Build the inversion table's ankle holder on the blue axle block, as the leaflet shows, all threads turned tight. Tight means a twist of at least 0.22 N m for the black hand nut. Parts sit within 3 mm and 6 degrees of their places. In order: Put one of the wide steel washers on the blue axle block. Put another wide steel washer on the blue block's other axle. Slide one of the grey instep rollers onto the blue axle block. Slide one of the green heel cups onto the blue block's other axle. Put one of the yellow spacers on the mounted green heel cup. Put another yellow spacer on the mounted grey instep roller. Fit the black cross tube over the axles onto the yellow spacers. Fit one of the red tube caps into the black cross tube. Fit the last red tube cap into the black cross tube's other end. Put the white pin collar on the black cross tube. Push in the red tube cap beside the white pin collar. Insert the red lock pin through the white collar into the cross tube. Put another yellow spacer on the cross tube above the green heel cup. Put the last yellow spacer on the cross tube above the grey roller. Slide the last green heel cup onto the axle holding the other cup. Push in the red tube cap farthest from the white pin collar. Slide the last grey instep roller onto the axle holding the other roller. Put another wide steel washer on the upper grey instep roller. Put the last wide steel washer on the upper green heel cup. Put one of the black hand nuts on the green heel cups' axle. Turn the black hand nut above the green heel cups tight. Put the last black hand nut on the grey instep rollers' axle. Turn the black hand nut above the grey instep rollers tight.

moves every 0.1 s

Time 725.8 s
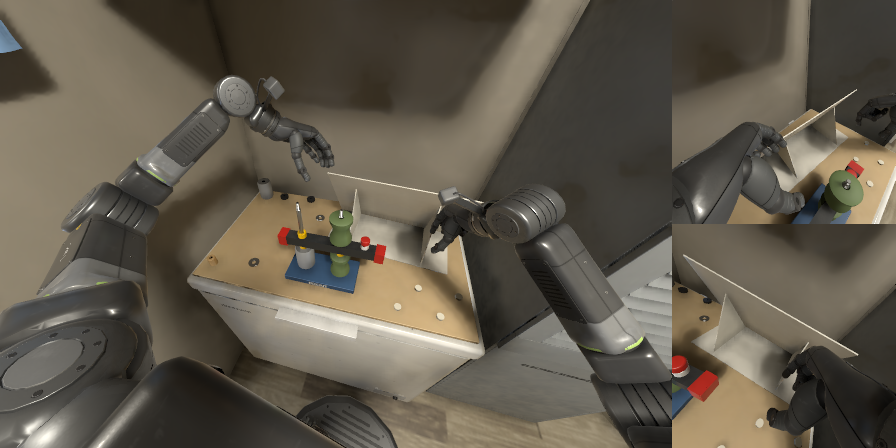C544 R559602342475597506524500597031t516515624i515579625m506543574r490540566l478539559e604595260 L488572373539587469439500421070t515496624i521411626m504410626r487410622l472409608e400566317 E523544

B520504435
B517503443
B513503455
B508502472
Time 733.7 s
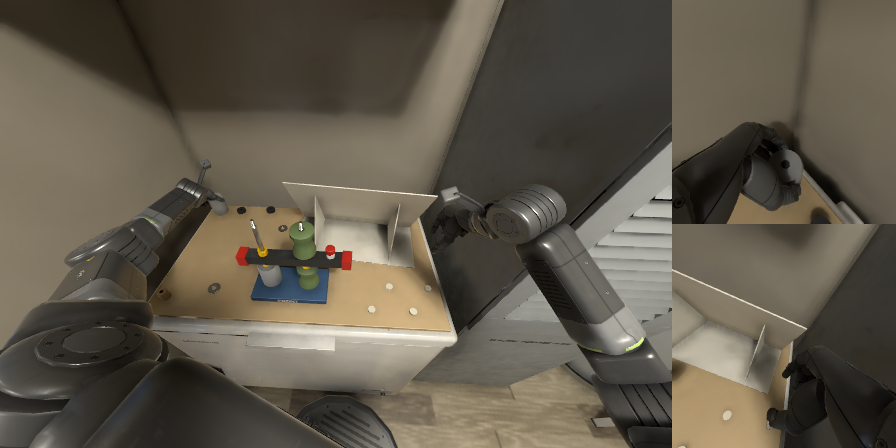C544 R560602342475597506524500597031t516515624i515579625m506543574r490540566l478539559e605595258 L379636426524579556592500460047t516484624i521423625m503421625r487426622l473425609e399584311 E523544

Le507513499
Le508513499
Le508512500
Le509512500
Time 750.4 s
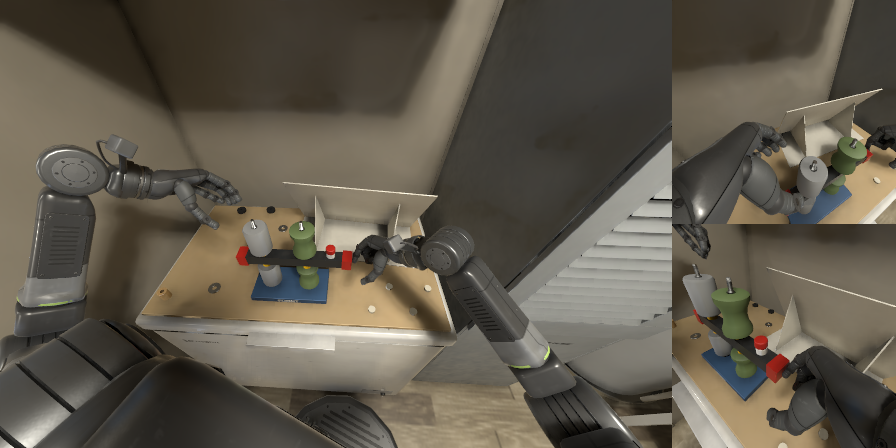C544 R514617331452587486471500596031t516515624i515579625m506543574r490540566l478539559e589610258 L438580344557581490479503402070t515496624i521411625m504411625r488410622l473411609e385599275 E523544

hold
R498500499
R498499499
R498499499i500501500
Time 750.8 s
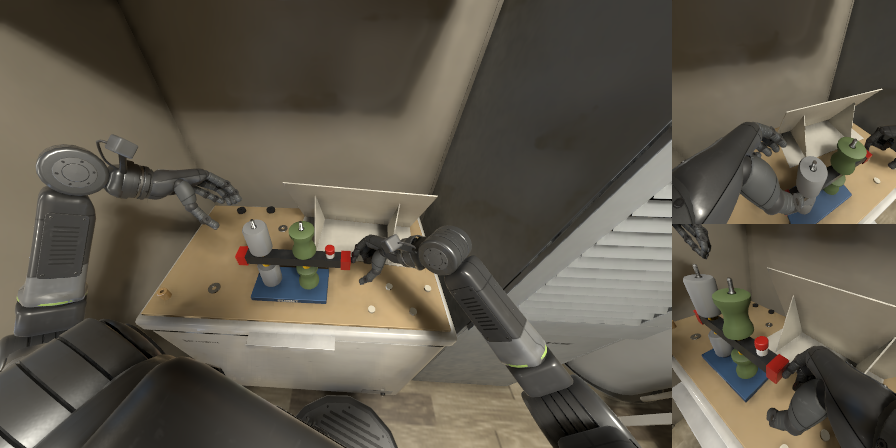C544 R513617331452587486472500596031t516515624i515578625m506543574r490540566l478539559e588610259 L438580344557581490479503402070t515496624i521411625m504411625r488410622l473411609e385599275 E523544

R501499499
hold
hold
Ri501501500
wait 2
R504499500i501501501
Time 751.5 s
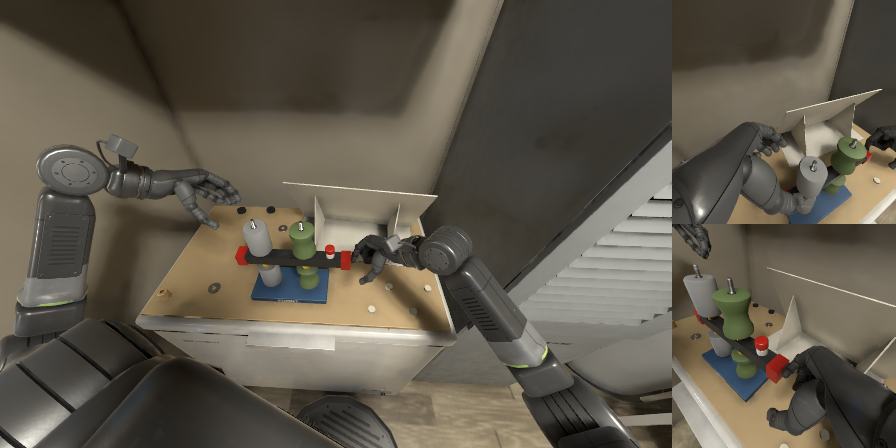C544 R513617331452587486472500596032t516515624i515579625m506543574r490540566l478539559e589610259 L438580344557581490479503402070t515496624i521411625m504411625r488410622l473411609e385599275 E523544

R506499499
R506500499
Ri499499499
R502499500
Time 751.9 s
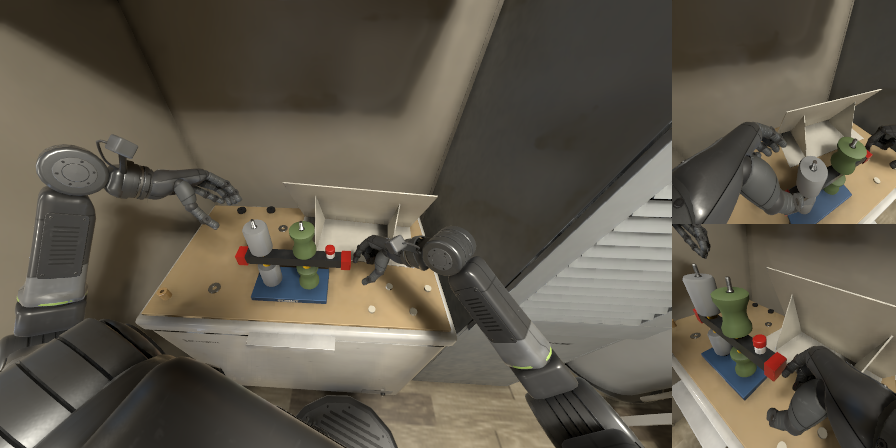C544 R515617330452587486471500596032t516515624i516580626m506543574r490540566l478539559e590610258 L438580344557581490479503402070t515496624i521411625m504411625r488410622l473411609e385599275 E523544

hold
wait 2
Li500499500m500501500
Lt500504500i498495500m500512498r500507499l499499500
Lt500509500i496489500m500531483r500528490l502516502
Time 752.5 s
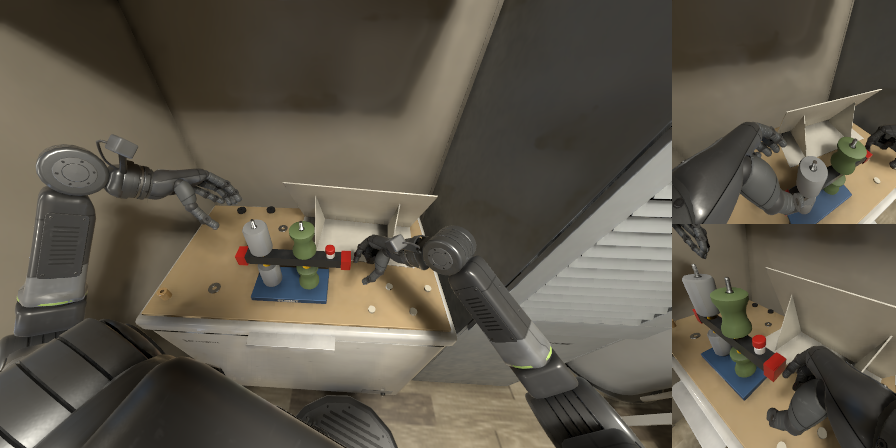C544 R515617331452587486471500596032t516515624i515579625m506543574r490540566l478539559e590610258 L438580344557581490479503402070t515497624i521409626m504414625r488412622l473411609e385599275 E523544

Lt501514499i495486498m501542461r501546467l506543489
Lt501512499i496490498m502530456r502539453l507550463
Lm502513470r501519461l503529454
Ll500505466
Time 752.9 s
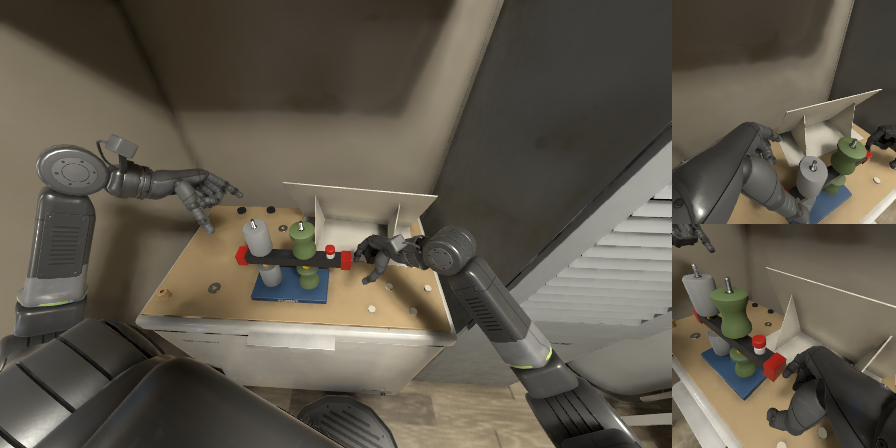C544 R515617331452587486471500596032t516515624i515579625m506543574r490540566l478539559e590610258 L438580344557581490479503402071t515511623i516395624m506455582r489459581l479462586e385599275 E523544

Lm500501495r501500495l500498486
Lr501500498
Lt500497501i500504501r500500495l500500496
R501495499 L499505499t500490501i500511501r500500496
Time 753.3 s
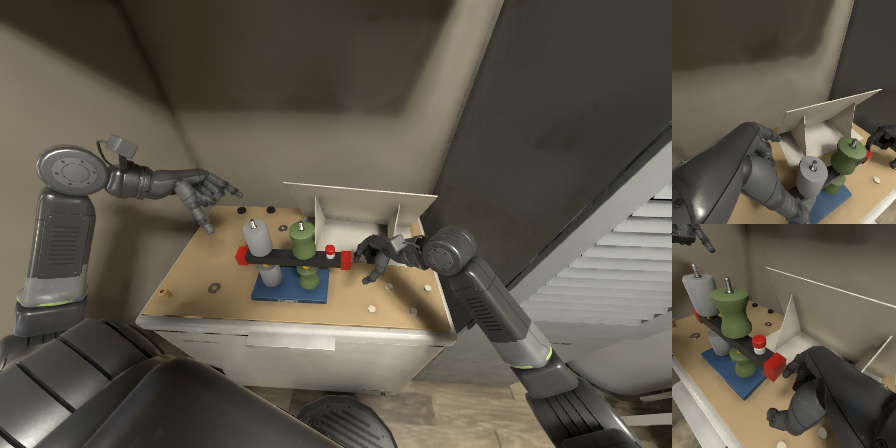C544 R515617331452587486471500596032t516515624i515579625m506543574r490540566l478539559e590610258 L438580344557581490479503402071t515512623i515395624m506456574r490460570l479462562e385599275 E523544

R501488499 L495514498500500501500t500488501i500515500
R501480500 L490525497t500489500i500514494
R501475500 L485534497500500502500t500491496i500513486
R500475500 L483540496t500490490i501512484
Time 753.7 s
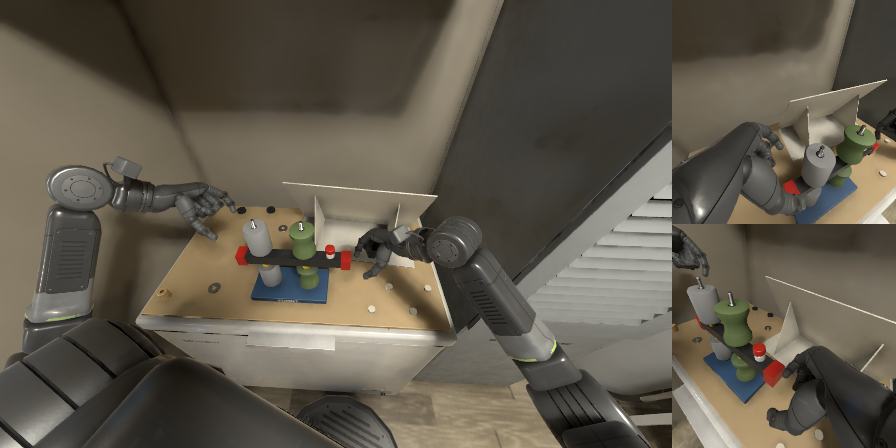C544 R515610331452587486471499596032t516515624i515579625m506543574r490540566l478539559e590607261 L433590343556582490479503402046t516497624i515416618m506456574r490460567l478461560e388606269 E523544

R500480499 L482541496500501502500t500488483i501509489
R501488499 L483541496500501502500t500490486i500503496
L483541497500500502500t499497497i500501499
R501498500 L483542496500500502500t499497500i500505499m500500499r500500498l501500499
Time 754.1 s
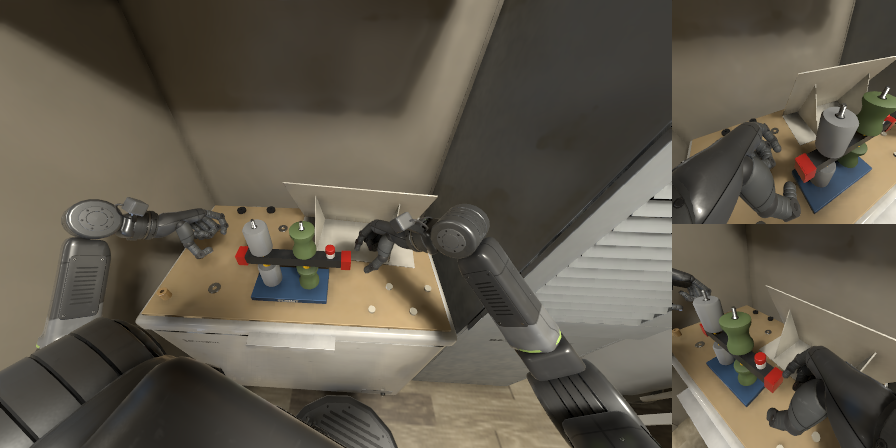C544 R515605331452587486471500596032t516515624i515579625m506543574r490540566l478539559e590605263 L426608341555583489478502403029t516484609i516424608m506456574r490460567l478461560e393612259 E523544

L483542496500500503500t500499498i500501500m501500500r500500499l501500500
L483541496t501498496m500500501
R501500499 L482541497500500502500t501498497m500500501r500500501
L482542497500500502500t500498500i500503499m500500499r500499500
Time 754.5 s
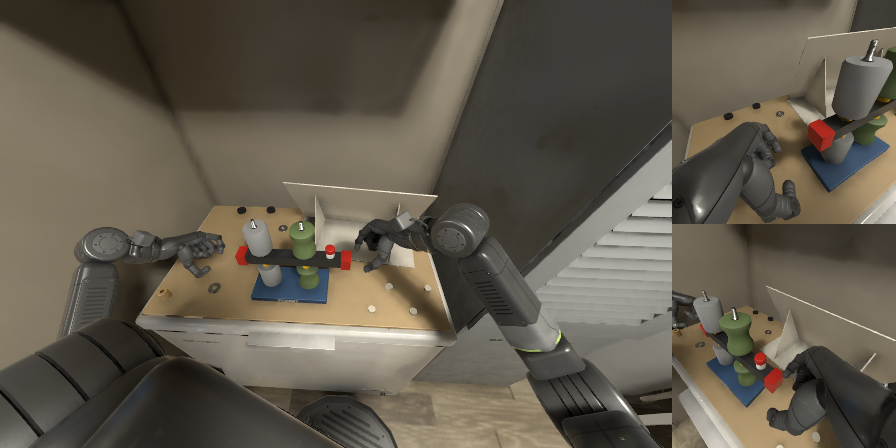C544 R515605331452587486471500596032t516515624i515579625m506543574r490540566l478539559e590605264 L418626340552584489478501403027t516482607i516425608m506456575r490460566l479461559e398616252 E523544

L483541496500501503500t500499500i500500499m500500499
L484540496i500499500m499500500
L484539497500500502500m500500501
L486533497500500502500
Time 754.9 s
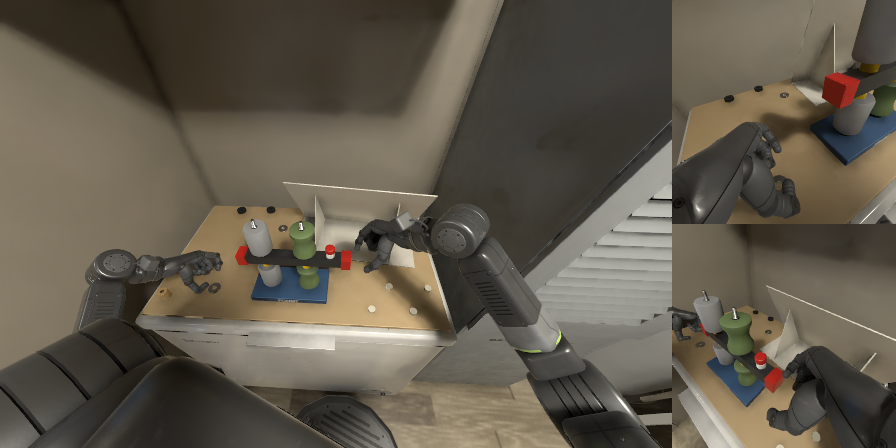C544 R515605331452587486471500596032t516515624i515579625m506543574r490540566l478539559e590605264 L410644339550586489477501403025t516481607i516425607m506456574r490459566l479461560e400618249 E523544

L490525498r500501500
L495514499
L498505500500500501500
L500499500
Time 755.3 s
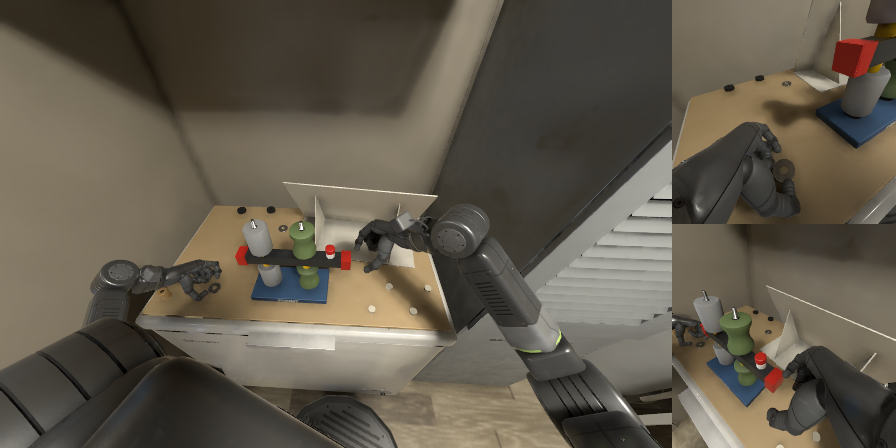C544 R515605330452587486471500596032t516515624i515579625m506543574r490540566l478539559e590605264 L407652338549586488477500403026t516481607i516425607m506456574r490460566l479461560e401619248 E523544

hold
hold
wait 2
R501499501 L501498501
hold
